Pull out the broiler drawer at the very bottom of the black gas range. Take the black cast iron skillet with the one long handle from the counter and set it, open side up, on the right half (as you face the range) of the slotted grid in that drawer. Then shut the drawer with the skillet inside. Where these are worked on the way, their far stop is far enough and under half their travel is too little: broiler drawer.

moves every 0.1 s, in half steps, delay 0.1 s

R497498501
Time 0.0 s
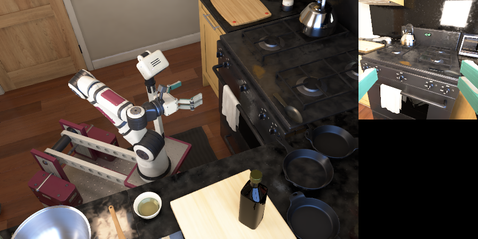C547 R491731497580508560560492421120e379733522

R503504502496500500500
R510514504489498503500
R520532505480498506500
R529546506471498508500
R534558506467496508500
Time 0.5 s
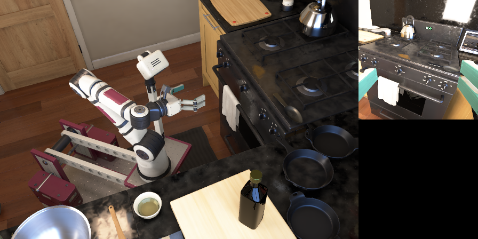C547 R495737498579517560562485423120e381732522

R535560505464494509492
R535562505463494510500
R535562505463494510495
R534560502464492509500
R535562500463492508494
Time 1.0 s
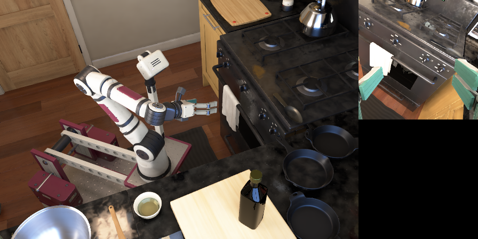C547 R505754499572543554568466435107e388726519

R533564499461492509500
R533562497463490510495
R532560494464490509500
R530560493464490509494
R530562490464488509500
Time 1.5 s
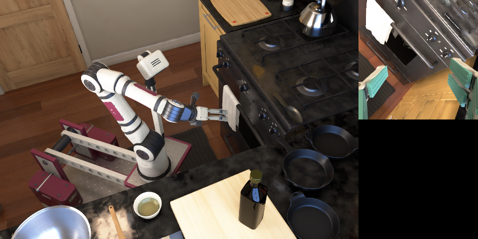C547 R514773499563565542577453457093e398720515

R530562490467486508495
R530562490466486510500
R526560488466486510494
R526560488468484511500
R523560489470482510494
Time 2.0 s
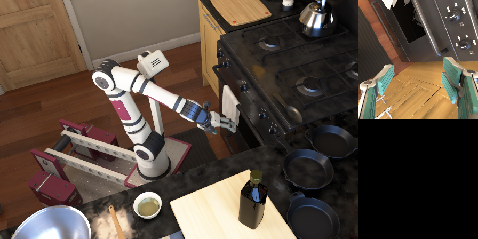C547 R524793495549583525587452488078e415714510

R522562490470480510500
R520560491470478510494
R519556493472478511500
R519556495472476511495
R520556498474474512500
